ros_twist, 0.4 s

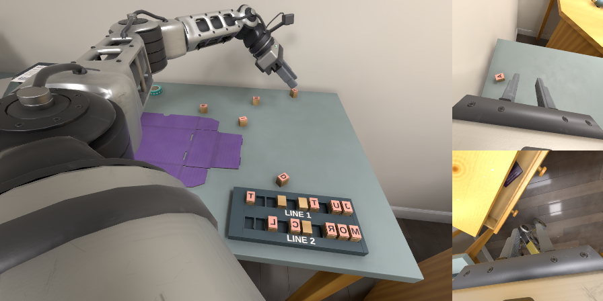R 270 -370 113, 0 0 -100, -68 -74 0, 34. L 580 418 92, 49 -55 -67, -74 -67 1, 34. Base. Head 54 46. Camera 87 66 385, 41 57 -72, 81 -58 0

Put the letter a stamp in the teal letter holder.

right_twist: {linear: {x: 0.000, y: 0.000, z: 0.000}, angular: {x: 0.00, y: 0.00, z: 0.00}}
right_gripper: {position: 0.034}
left_twist: {linear: {x: 0.069, y: 0.083, z: -0.062}, angular: {x: -0.15, y: -0.22, z: 0.98}}
left_gripper: {position: 0.034}
cmd_vel: {linear: {x: 0.000, y: 0.000}, angular: {z: 0.000}}
head: {pan: 0.00, tilt: 0.00}
